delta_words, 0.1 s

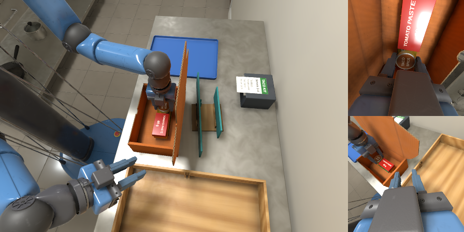R -117 475 100, 65 57 50, 60 1 -80, 32. L -62 610 365, 0 100 0, -99 -1 14, 50. Base. Camera 1511, -3 88 47, 100 4 0

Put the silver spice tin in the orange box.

R right 0 L left 1 open 16 B500500500
